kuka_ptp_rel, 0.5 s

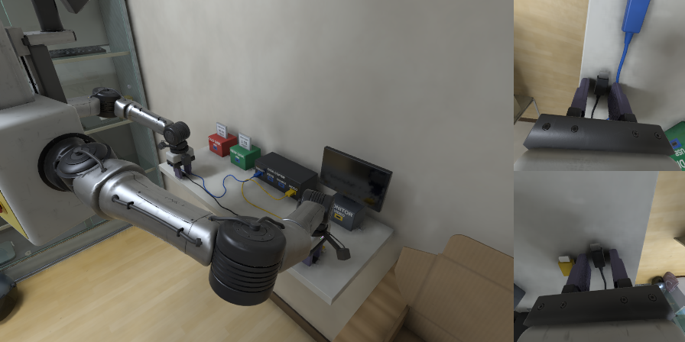R joints 104 94 -124 100 -95 70 -73, 349 -604 13, 0 0 -100, -98 18 0, 33. L joints 82 16 -102 100 80 -78 165, 460 -3 16, 0 0 -100, 98 -18 0, 33. Torso joints 361. Base. Camera -193 -780 637, 71 46 -53, 54 -84 0

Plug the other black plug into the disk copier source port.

R: PTP_REL {A1 0.01, A2 -0.03, A3 -0.08, A4 0.02, A5 -0.01, A6 -0.05, A7 0.05}
R: GRIP(0.0)
L: PTP_REL {A1 0.02, A2 -0.12, A3 0.01, A4 -0.12, A5 0.03, A6 -0.07, A7 0.01}
L: GRIP(0.0)
